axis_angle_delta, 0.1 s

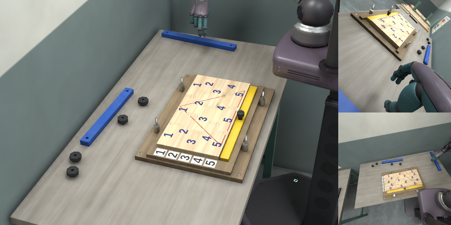R 550 -144 98, -1 1 -100, -31 95 1, 45, tips 15 16 124, 24 77 125, 6 77 126, -10 40 66, -21 39 59. Base. Camera -345 1691 1148, 41 -70 -59, -87 -49 -2

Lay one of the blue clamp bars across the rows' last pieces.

position: 4.4 -5.3 -1.2; rotation: -0.04 -0.03 -1.00 10.0; thumb: 0.0 -0.1 0.0; index: -0.1 0.0 0.0; middle: 0.0 0.0 0.0; ring: 0.0 0.0 0.0; little: 0.0 0.0 0.0
